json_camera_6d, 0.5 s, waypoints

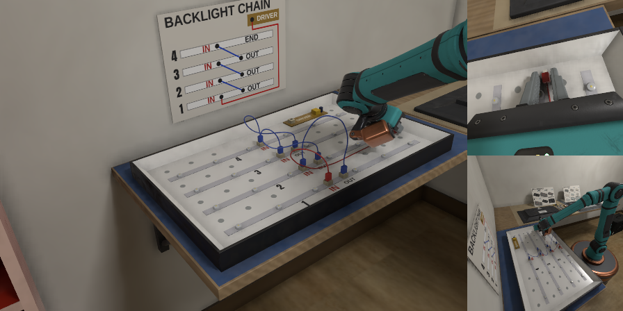R 442 -79 1146, 66 31 69, 59 36 -73, 21. Camera 554, -7 -87 -48
{"arm": {"position": [0.442, -0.079, 1.146], "rotation": [0.472, -0.880, -0.056, 0.585, 0.360, -0.726], "gripper": 0.021}}

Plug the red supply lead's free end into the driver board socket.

{"arm": {"position": [0.443, -0.076, 1.149], "rotation": [0.472, -0.880, -0.055, 0.586, 0.360, -0.726], "gripper": 0.000}}
